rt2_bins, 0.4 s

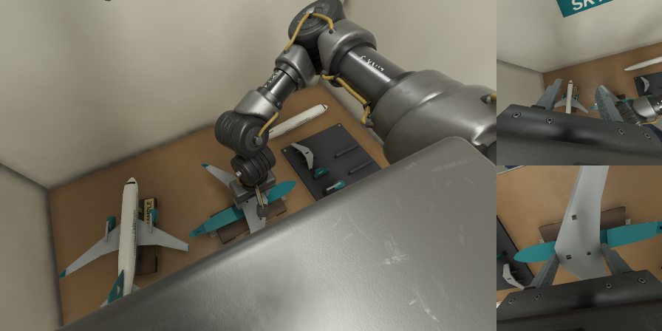R 328 -147 129, 0 -1 -100, -4 100 -1, 77. L 485 18 638, 50 5 -87, -37 -89 -26, 62. Base. Head -26 61. Camera 110 -28 765, 44 -21 -87, -44 -90 0

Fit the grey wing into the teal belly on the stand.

0 127 140 115 127 128 130 90 128 128 128 128 128 128 111 128 128 128 128 128
